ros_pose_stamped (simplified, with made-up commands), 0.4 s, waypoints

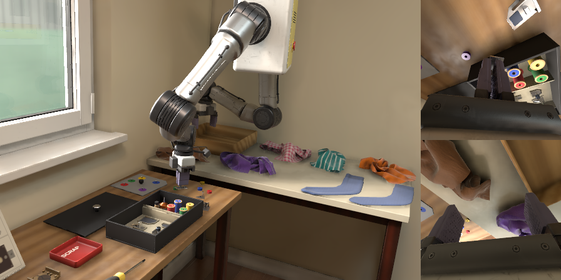R 290 -312 197, 0 1 -100, -62 -78 -1, 94. L 235 180 98, 0 0 -100, -63 78 0, 5. Base. Camera -171 1535 638, 22 -94 -26, -97 -24 6
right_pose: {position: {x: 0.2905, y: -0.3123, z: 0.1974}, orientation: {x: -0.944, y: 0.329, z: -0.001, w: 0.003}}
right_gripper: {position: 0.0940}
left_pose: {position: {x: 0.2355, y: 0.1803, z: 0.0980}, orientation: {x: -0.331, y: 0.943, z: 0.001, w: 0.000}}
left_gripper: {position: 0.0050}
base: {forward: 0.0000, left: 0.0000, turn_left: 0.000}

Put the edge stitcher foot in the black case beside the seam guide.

right_pose: {position: {x: 0.2908, y: -0.3124, z: 0.1972}, orientation: {x: -0.944, y: 0.329, z: -0.001, w: 0.003}}
left_pose: {position: {x: 0.2239, y: 0.2754, z: 0.1065}, orientation: {x: -0.113, y: 0.994, z: 0.000, w: 0.001}}
left_gripper: {position: 0.0000}
base: {forward: 0.0001, left: 0.0000, turn_left: 0.000}
